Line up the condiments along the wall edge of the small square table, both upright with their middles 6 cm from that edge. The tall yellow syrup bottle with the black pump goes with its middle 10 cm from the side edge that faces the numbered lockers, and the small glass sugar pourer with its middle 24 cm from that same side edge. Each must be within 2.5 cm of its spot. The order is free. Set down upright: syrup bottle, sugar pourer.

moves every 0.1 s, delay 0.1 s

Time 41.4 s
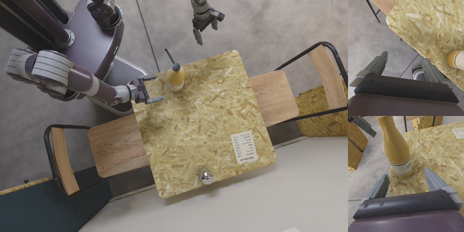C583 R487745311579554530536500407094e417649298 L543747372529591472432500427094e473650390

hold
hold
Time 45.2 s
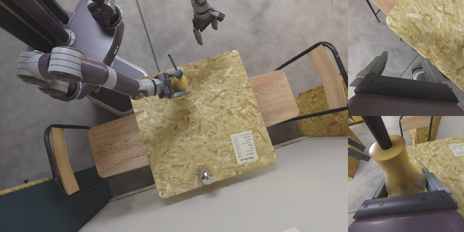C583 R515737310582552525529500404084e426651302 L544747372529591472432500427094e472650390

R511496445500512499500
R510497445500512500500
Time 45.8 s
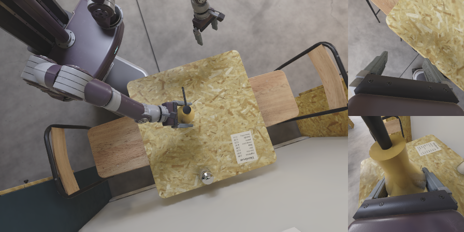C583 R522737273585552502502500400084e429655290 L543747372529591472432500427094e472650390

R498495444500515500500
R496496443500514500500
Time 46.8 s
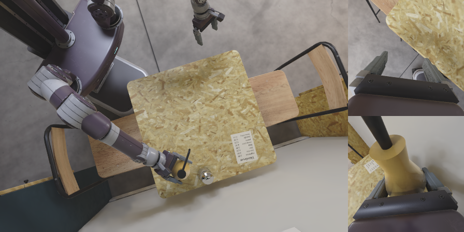C583 R515737212576552460454500411084e429663270 L543747372529591472432500427094e472650390

R487506460500508500500
R490511472499506500500
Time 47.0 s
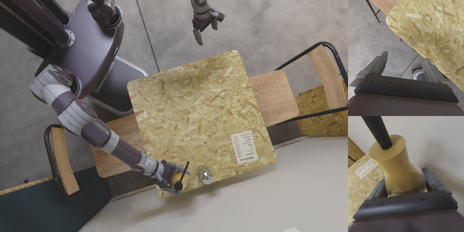C583 R512739201573552455448500415084e429666266 L543747372529591472432500427094e472650390

R494511486
R497509497500501500500
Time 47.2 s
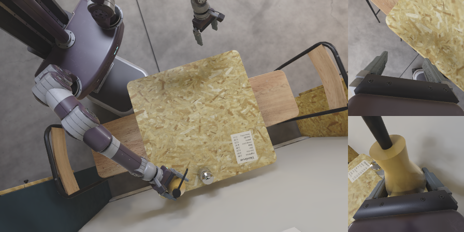C583 R511742195571551452445500417084e430670262 L543747371529592472432500427094e472650390

R498507502
R498505503
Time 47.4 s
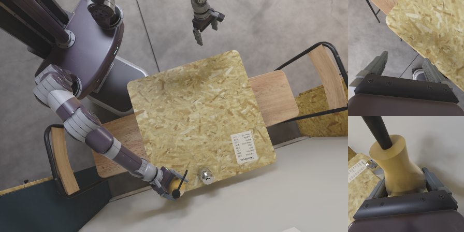C583 R511745195571551452444500417084e430672261 L543747371529592472432500427094e472650390

R498501503 L499499501
hold
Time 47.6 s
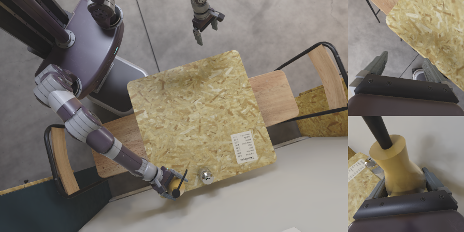C583 R511746195571551452444500417084e430673261 L543747372529591472432500427094e472650390

hold
R500502502500500501510
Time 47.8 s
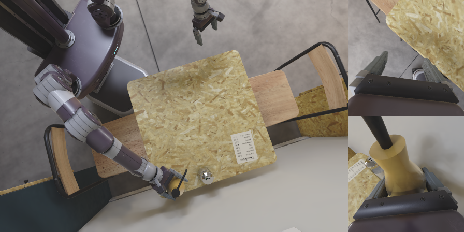C583 R511746195571551452444500417084e430674261 L543747372529591472432500427094e472650390

hold
hold
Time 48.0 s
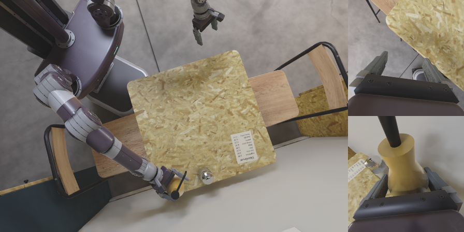C583 R511747195571551452444499417094e431674261 L543747372529591472432500427094e472650390

hold
R497500501
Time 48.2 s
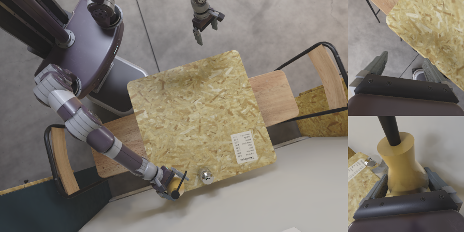C583 R511747195571551452444499417094e431674261 L543747372529591472432500427094e473650390

R491499506
R483497511
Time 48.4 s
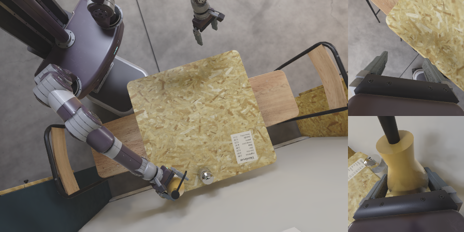C583 R510747195571551452444499417094e431674261 L543747372529591472432500427094e473650390

R473495518
R465495524e483477512
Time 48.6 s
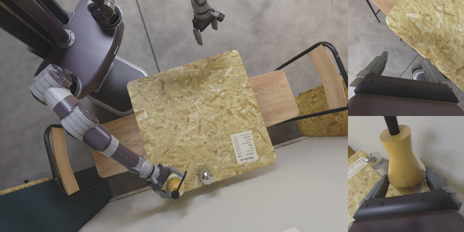C583 R506746198571551452444499417094e429672262 L543747372529591472432500427094e473650390

R460495527e480474512 Le501500499
R459494528e478476513
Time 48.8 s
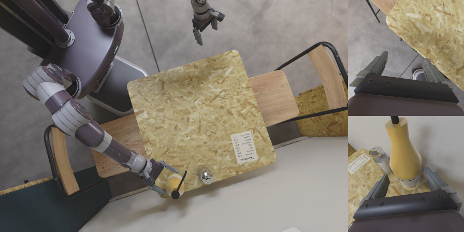C583 R498745204571551452444499417094e424667265 L543747372529591472432500427094e473650390

R459493527e476479516
R462490525
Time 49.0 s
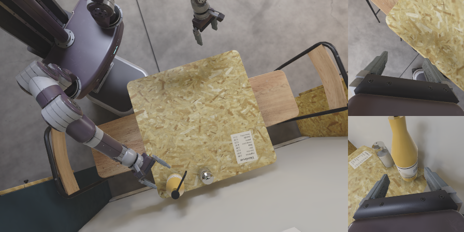C583 R489744210571551452444499417094e420661268 L543747372529592472432500427094e473650390

R471491520
R480493514501500500500
